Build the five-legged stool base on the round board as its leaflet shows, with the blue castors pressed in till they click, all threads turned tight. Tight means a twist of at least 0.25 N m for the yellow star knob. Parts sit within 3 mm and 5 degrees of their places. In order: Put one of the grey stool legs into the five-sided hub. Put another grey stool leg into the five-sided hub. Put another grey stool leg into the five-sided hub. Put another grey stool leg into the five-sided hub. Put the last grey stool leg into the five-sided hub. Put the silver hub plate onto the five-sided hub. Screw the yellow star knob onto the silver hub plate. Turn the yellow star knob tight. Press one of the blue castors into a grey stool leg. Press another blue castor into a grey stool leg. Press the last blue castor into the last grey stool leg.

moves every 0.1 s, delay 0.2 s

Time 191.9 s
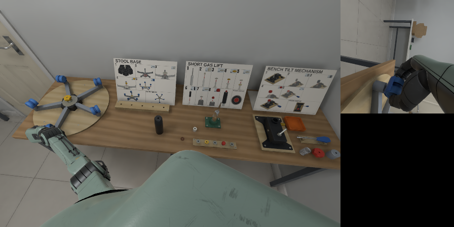C554 R324697359471557577407500464041t517525648i531584650m508585649r487552567e435642278 E439554

hold
hold
hold
Rt502524495i499488498m499489497
R500498500t501508499i500496499m500496499
Rt500499500i500500499m500501500
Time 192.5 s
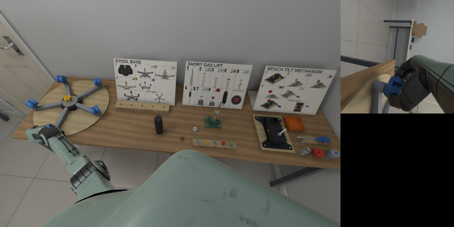C554 R324697359471557577407500464041t517524648i531584650m508585649r487552567e435642278 E439554

Ri500501500
Rm500501500
R501498500t500500499i500501501m500501500
R502494497t500499500i500501500m500501500
R503489494
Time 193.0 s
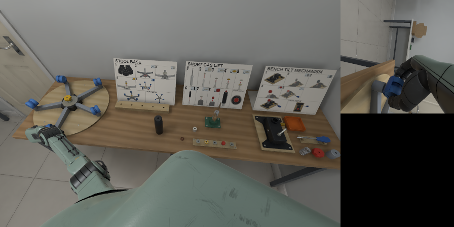C554 R324697359471557577407500464046t518522648i531587650m509587650r487552567e435642278 E439554

R507480492499501500500
R513473494499503500500
R523478504498508500500
R533486516498513499500r500499501
R539495526497516499500t501501500i500501500m500501500r500498506
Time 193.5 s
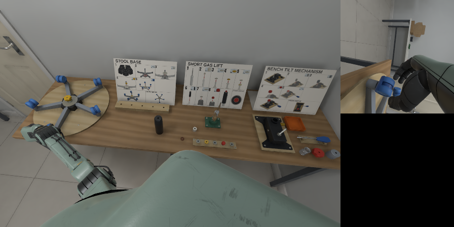C554 R330686357475559577405499470047t518521648i531587650m509588650r487552567e441649273 E439554

R541502530497517499500t501502500r500496508
R543507530497518499500r500497508
R544509529497518499500t501502500r500499506
R544511527497517500500r500500504
R541513524497515500500r500500503
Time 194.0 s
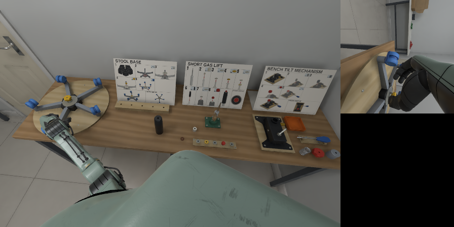C554 R354687372500563577400499500046t518523648i531588650m509589650r487548576e448653274 E439554

R531510518498512500500r500500502
R521506512499508499500
R510503505499504499500
hold
hold
